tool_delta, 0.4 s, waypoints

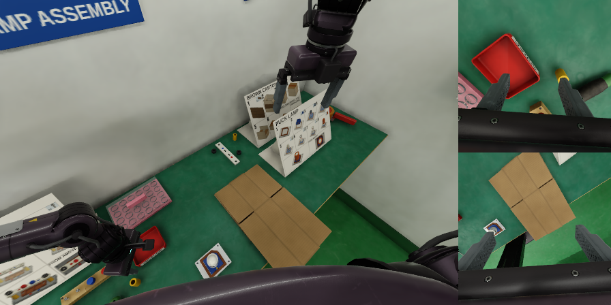R 170 251 347, 0 100 0, 99 0 16, 110. L -295 660 97, 0 100 0, 0 0 -100, 66. Base. Camera 779, 0 78 63, 100 0 0

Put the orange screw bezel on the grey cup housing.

R500500500500500500500 L401527503500500543500 B500500500
